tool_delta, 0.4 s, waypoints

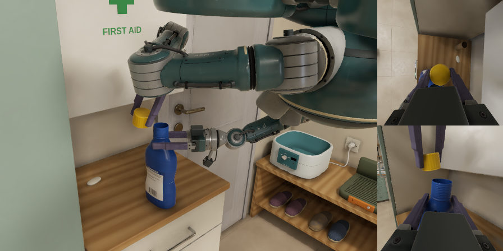R -74 412 820, -100 4 -5, -5 0 100, 58. L -111 323 783, -36 93 -3, -74 -27 62, 49. Camera 625, 2 40 92, 100 -4 0

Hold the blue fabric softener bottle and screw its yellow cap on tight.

R495499498501499500492 L451477487501500500492
